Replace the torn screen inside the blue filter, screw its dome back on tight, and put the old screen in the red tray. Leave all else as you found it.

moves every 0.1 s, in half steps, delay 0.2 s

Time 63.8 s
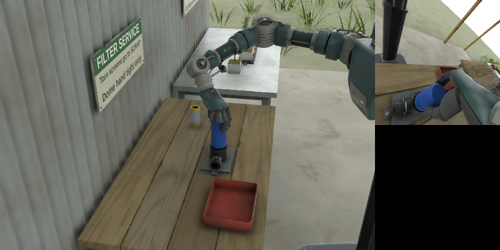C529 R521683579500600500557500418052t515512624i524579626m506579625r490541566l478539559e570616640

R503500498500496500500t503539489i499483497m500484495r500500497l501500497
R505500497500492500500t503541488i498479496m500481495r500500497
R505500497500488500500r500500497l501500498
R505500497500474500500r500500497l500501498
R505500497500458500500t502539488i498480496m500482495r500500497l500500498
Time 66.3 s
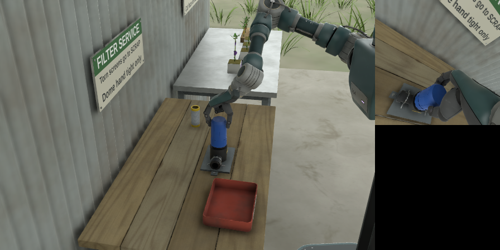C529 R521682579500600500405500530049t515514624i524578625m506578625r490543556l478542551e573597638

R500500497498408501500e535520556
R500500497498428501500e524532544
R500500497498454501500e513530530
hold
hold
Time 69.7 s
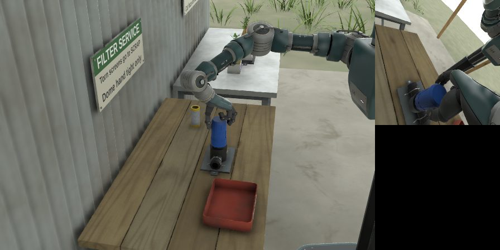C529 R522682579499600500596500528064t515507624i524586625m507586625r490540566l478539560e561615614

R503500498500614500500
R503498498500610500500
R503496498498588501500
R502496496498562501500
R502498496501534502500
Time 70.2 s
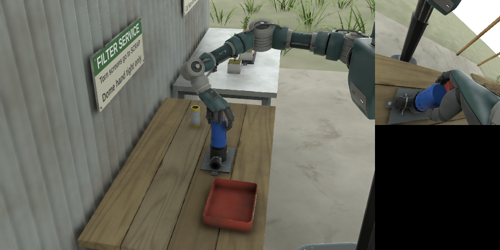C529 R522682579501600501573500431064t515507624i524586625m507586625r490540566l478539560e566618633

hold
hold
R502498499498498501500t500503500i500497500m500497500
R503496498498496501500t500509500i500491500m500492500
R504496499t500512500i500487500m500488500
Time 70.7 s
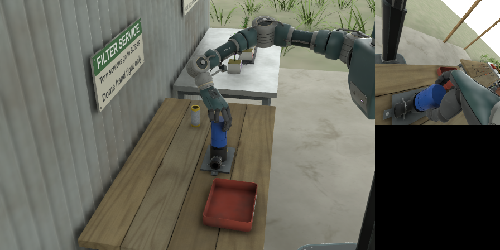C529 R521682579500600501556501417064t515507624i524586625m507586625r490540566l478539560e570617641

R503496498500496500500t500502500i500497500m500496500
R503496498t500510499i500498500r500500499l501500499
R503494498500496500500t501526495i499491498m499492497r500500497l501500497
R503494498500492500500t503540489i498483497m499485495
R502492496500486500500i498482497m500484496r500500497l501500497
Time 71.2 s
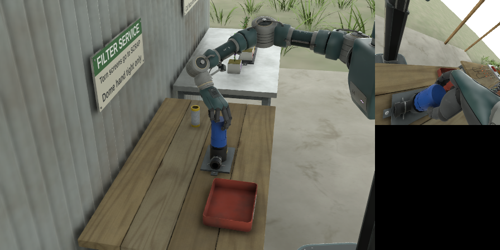C529 R521682579500600500559500419052t515512624i524579625m506579625r490540565l479539559e570617640

R505492497501470502500t503541488i498478496m500480495r500500497
R505492497500452503500m500480494r500500497l500500498
R505494497500432500500r500500497l500500498
R503494498500416500500r500500497l500500498
R504494499501400502500
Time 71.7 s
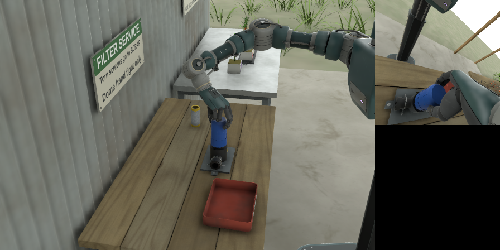C529 R522681579499600500579500439049t516514625i523578625m506578625r490540561l479539555e567617635

R504494499501390502500t502539489i498480496m500482495r500501498l500501498
R503494500501386502500e488472428
R503496500501386502500
R503496500501386502500t501537489i498481496m499483495r499501499l500501499e499462464
R501496502501386502500t501537490
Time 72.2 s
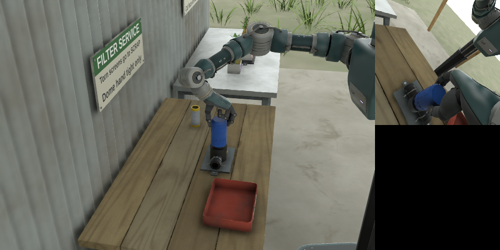C529 R522681579499600499598501521049t516514625i524578625m506578625r491540558l479540552e562615616

R501496502501386502500i499482496m500484495r500501499l500501499
R501496502501388502500r500502499
R501496502501388502500
R501496502500388500500
R500496500500388500500
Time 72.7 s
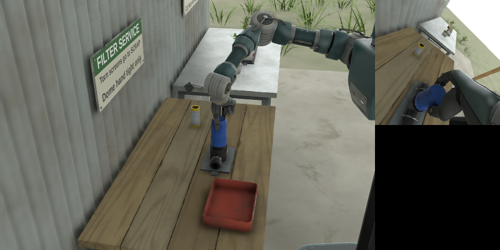C529 R522681579500600500518500598049t515514625i524577625m506578625r490542556l478542551e563605614

R498496501498386501500
R498496501498386501500
R500496500498388501500
R499496498498388501500
R499496498500388500500t503536491
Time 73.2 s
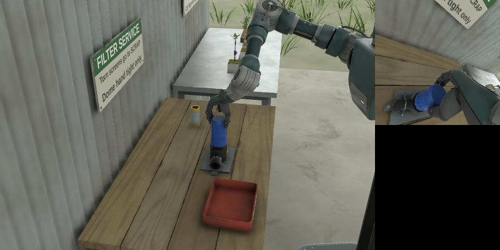C529 R521681579500600500429500570049t514513625i524577625m507578625r490543556l478542551e569598631

R500496500500394500500e547502577
R502496499498400501500
R500496497497414500500t502537490e532514549
R500496497497434500500e522530541
R500498497497460500500
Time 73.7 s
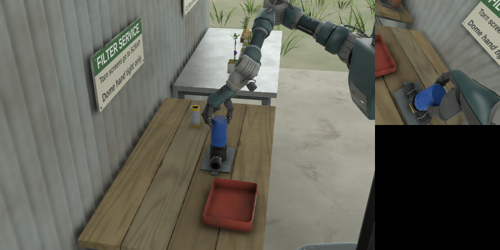C529 R521681579500600501405500469049t515514625i525577625m507578625r490543556l478542551e581598651

hold
hold
R502498499500500500500
hold
R502498499t504537490i497482497
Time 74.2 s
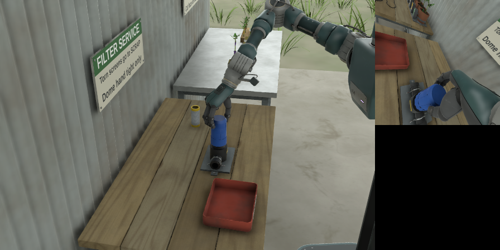C529 R521680579500600500416500446049t515514625i525577625m507578625r490543556l478542551e584601657

hold
R502482496
R503458498
R503426498
R503400498
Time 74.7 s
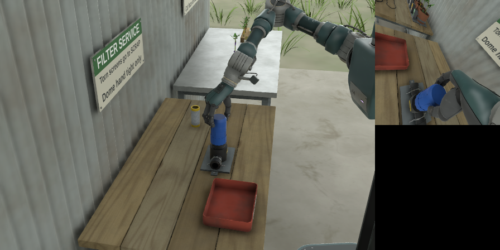C529 R521678579500600500416500446049t515514625i524578626m507578625r490543556l478542551e584601657

R504382502500502500500
R507376510500508500500
R516406537500528500500e544464521
R529452570500554500500e555474533
R538492593502568499500
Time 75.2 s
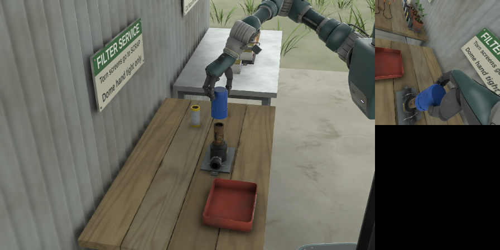C529 R522649581499600500413499451049t515514625i524578626m507578625r490543556l478542551e591591659

R539514597502572499500e545522544
R535538595502572499500e534540542
R534560591502570499500e525546536
R530586574502558499500e512560531
R522608553503542500500e498564521
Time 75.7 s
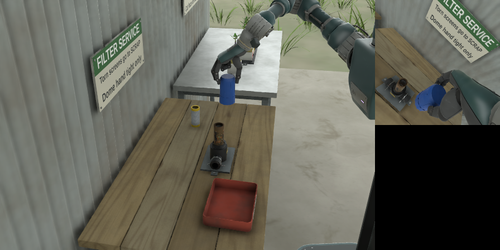C529 R531650604500600499400500505049t515514625i524578626m507578625r490543556l478542551e604592670

R513620530503524500500e486566512
R508618511500510500500e482556503
R506608501500504500500
R503592498e479544495
R503576498e486548498
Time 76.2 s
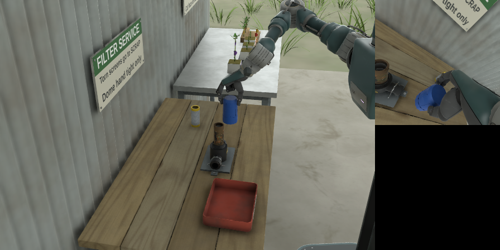C529 R535682617500600500408500539049t515514625i524578626m507578625r490543556l478542551e603608674

R502562499e488534496
R502542499
R503528498
R503516498
hold
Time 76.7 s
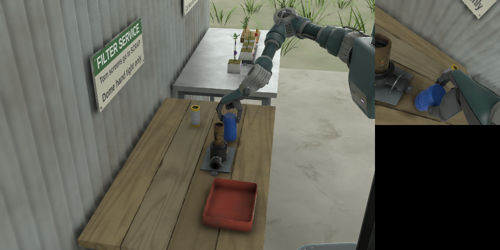C529 R535698617500600500408500539049t515514625i524578626m507578625r490543556l478542551e598617673

hold
R502498499
R502498499
hold
hold
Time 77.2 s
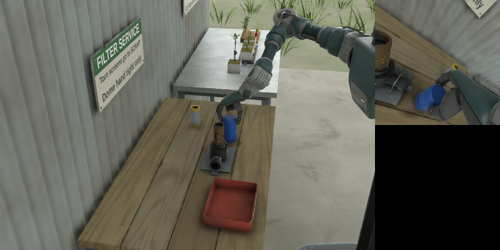C529 R535700617499600500408499539049t515514625i524578626m506578625r490543556l478542551e598618672

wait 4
R502500499500502500500t503532493i498484497m500486497
R503502498t501514498i499493499m500494499
R502502496500502500500t500499500i500501500m500501500
R502500499500504500500t500499500i500501500
R502486499t500499500i500502500m500502500
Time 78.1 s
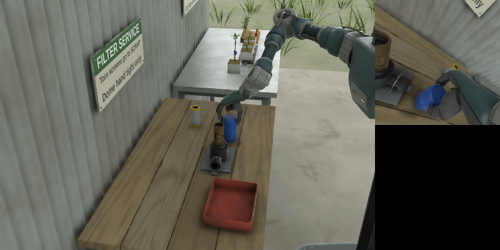C529 R536700617500600500408500540050t515513625i523578626m506578625r490543556l478542551e598618672

R502464499500500500500t500499500i500502500m500502500
R503432498t500497500i500504500m500504500
R504408495t500492499i500509500m500509500r500498503l500499501
R496392481495508506500t500489500i500513500m500514500r500498507l501498505
R490392458486520512500t500487500i500514500m500516500r500499504l500499504e492462489
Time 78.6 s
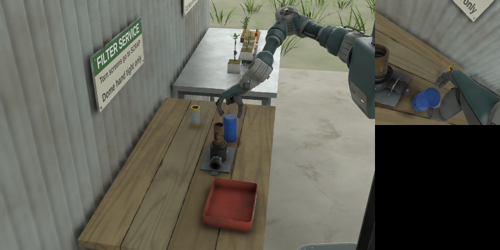C529 R535692617500600500409500541057t515510625i524581626m507581625r490543556l478542551e600615673

R481424428478536521500m500510500r500500502l500499502e456468465
R475464405472548527500t500496500m500503500r500500502l500499504e427484444
R474496401471552528500l501499504e413500424
R476510407470552526500t500501500r500500502l501500504e417514419
R482514422473544524500r500500502
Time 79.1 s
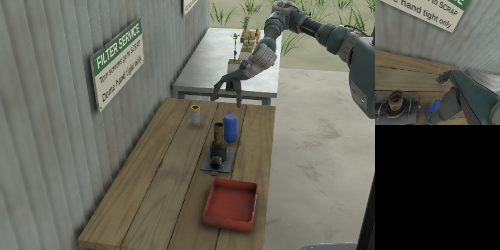C529 R531670603483598486422495563089t515495624i524598626m507599625r490541562l478539556e592607667

R488512438479534519500r500500502
R493508456485524513500
R495504469491516509500r500499501
R497502485496508505500
R500502493497504502500
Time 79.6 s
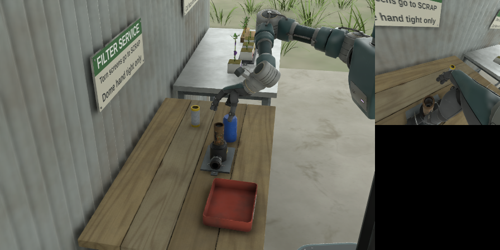C529 R524673582457587477452499588088t515496624i524598626m507598625r490541565l479539560e575612649

hold
hold
R499514496t500502500i500498500m500497500
R497532495500498500500t500508500i500492500m500492500
R495548493t500512500i500489500m500488500
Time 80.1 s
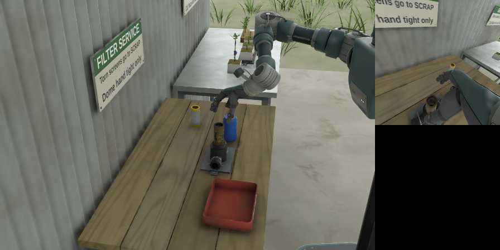C529 R524674581454586477455500589087t515496624i524598626m507598625r490540566l479539560e573613646

R495552493t500511500i500490500m500488500
R498540494t500511500i500489500m500488500
R499524496t500511500i500489500m500488500
R500510497t500510500i500489500m500488500
R502502499502498499500t500509500i500488500m500488500
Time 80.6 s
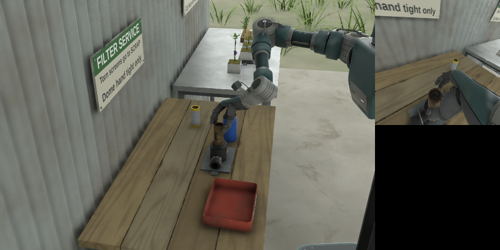C529 R522685580455586476454500589059t515510625i524584626m507583625r490540566l479539560e571619644

Rt500509500i500488500m500493500
Rt500510500i500494500m500494500
Rt500502499i500498499m500498499
Rt501509497i499495498m499494497r500501498l500500498
R502496499t502517495i499491497m499491496r500500497
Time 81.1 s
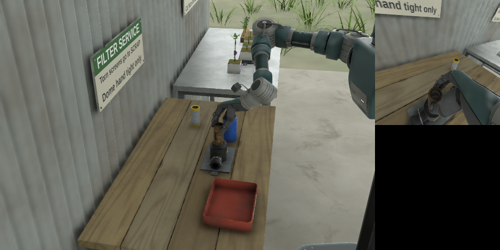C529 R522686580456586476453500588033t515521625i524569626m507569626r490540566l479539560e571620644

R502478499t502520495i499491498m500491497r500500497l501500497
R503454498t501517496r500500497
R504428492t501514497i499493498m500493498r500500497l501501497
R505412482501496502500r500500497
R505426445501488502500r500500497l500500498
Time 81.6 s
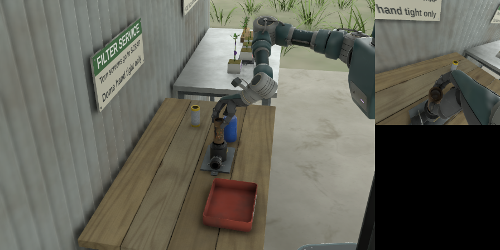C529 R522680580456586476453500588031t515522624i524568625m506568625r490540562l479539556e572617645

R509452405500480500500i499493499r500501497l500500498
R511482383502474499500e467484425
R513500379502472499500m500492498l500501498e469492417
R513508379500472500500t501517497i498491498r499501499
R514510380500474500500t501519496i498490497m500490497r499501499
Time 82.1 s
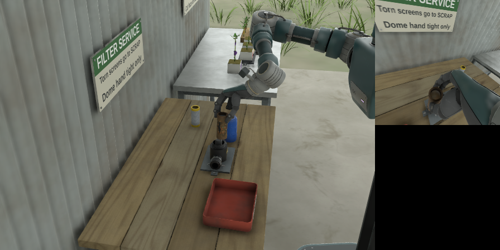C529 R524666559460587470439499580031t515522624i524568626m506568625r491541558l479540553e568609634

R513510379500474500500t501520495l500501499
R513514379500472500500t501517496i499492498m500492497r500501499
R513532386499474498500t501519496i499491498m500491497
R513550396499476498500t501520495r500501499
R508570421500482500500i499490497
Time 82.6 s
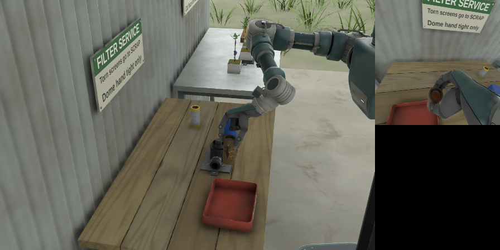C529 R526669529468587463423499564031t515522624i524567625m506567625r490542556l478542551e561611610

R505582448500488500500m499490496
R504584475500494500500
R504578492
R502564499t501517496i498493498m500492497
R503550500t501514497i499494499m501493498
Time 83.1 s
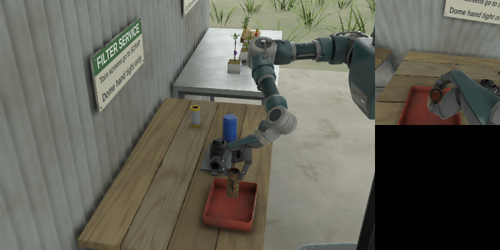C529 R528690510475588459415500552030t515522624i524567625m506567625r490543556l478542551e560622595

R503536500
R502524499m500493498
hold
hold
R503500500
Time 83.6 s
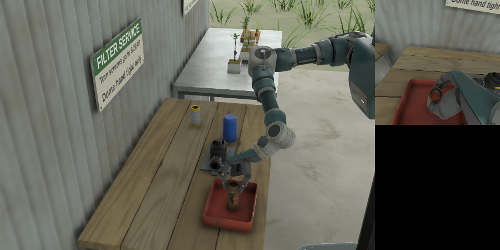C529 R528701510475588459414500552031t515522624i524567626m506568626r490543556l478542551e561630593

hold
hold
hold
R501500502
hold
hold
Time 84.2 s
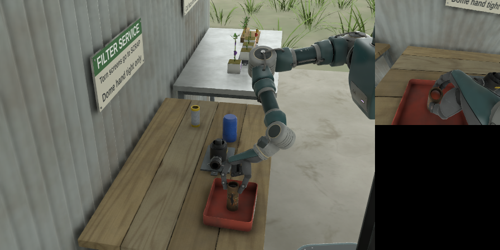C529 R528701510475588459415500552031t515522624i524567626m506568626r490543556l478542551e561630593

hold
Rt500507499i499496499m500496499
R502500499500502500500t501500500i500499500m500499500
R502500499500504500500t500499500i500501500m500501500
R502498499t500499500i500502500m500502500
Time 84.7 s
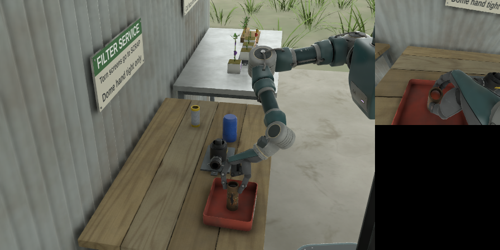C529 R528701510475588459415500552032t515521624i524567626m506568626r490543556l478542551e561630593

R502484499t500499500i500503500m500503500
R503466500t500498500i500503500m500503500
R502440503t500493500i500510500m500509500r500500503l501498502
R501422512t500488500i499514500m500514500r500499504l500499503
R493422546501506502500t500485500i499517500m500517500r500498507l500498506
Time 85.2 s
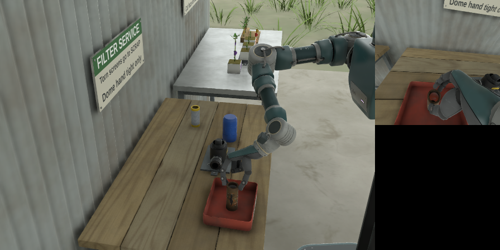C529 R528696510474588459415500553039t516518625i525572626m506571626r490543556l478542551e561628593

R487434582500514503500t499483500i499517500m500517500
R483458608498520501500t499486499i500514499m500514499r500500503l500500503
R481480619500524500500t500493499r500500502l501500502
R480494621500526500500t500498500r500500502
R482498620500526503500
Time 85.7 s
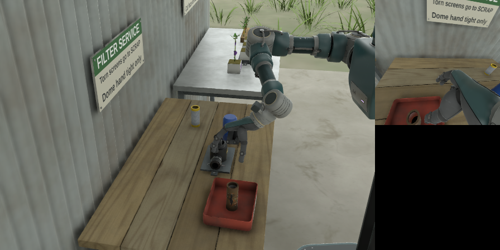C529 R524680530469587462422499563086t515496624i524597626m506596625r490541563l478540558e560617608

R482500620500524503500r500500502l500500501
R481500619500524500500
R481500619500526500500
R481500619501526502500
R481498619501526502500
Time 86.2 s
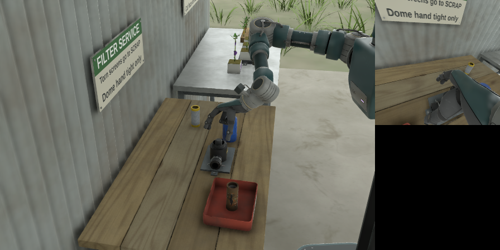C529 R519679564460586470439500579088t515495625i524598625m506598625r490541566l478539559e566616633

R481498619501526502500
R480500621501526502500e545496568
R479500620498524501500e547496560
R481498619498524501500
R481498619501526502500
